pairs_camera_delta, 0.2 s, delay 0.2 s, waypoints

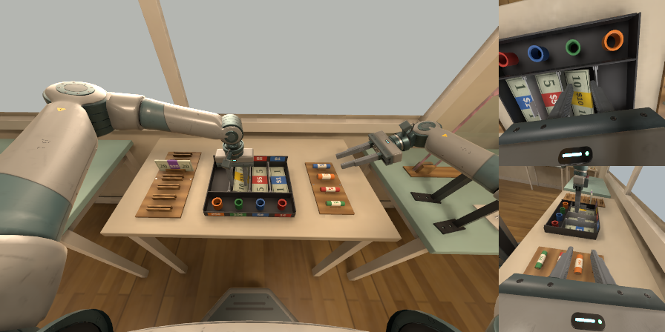R 365 -21 656, -87 33 37, 1 -73 68, 44. L -43 67 685, 5 68 73, -100 2 5, 44. Base. Head 0 47. Camera 585, 0 -68 -73

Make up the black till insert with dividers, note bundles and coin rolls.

R: position x=+0 y=+0 z=+0 rotation rx=+0.1 ry=+0.2 rz=-0.2 | L: position x=-11 y=-38 z=-35 rotation rx=+0.0 ry=-0.2 rz=+0.3 grip=-1 | base forward=+0 left=+0 turn_left=+0.1
